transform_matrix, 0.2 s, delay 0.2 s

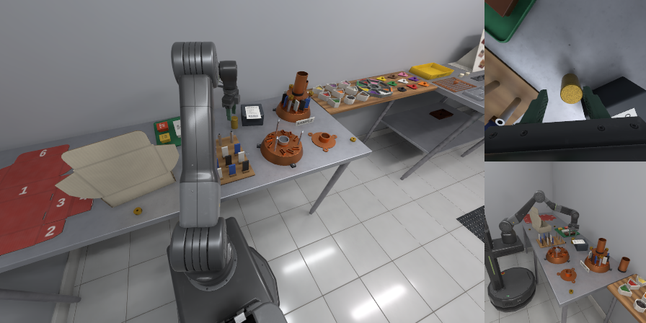R 639 -328 87, -1 0 -100, 71 -71 -1, 55. Base. Head -26 49. Camera -98 -35 636, 58 -28 -76, -43 -90 0
matrix: 0.706 0.709 -0.006 0.639 0.709 -0.706 0.002 -0.328 -0.003 -0.006 -1.000 0.087; gripper: 0.055
base: 0.000 0.000 0.000
head: -0.450 0.863

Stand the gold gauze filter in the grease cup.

matrix: 0.706 0.709 -0.005 0.639 0.709 -0.706 0.001 -0.343 -0.002 -0.004 -1.000 0.053
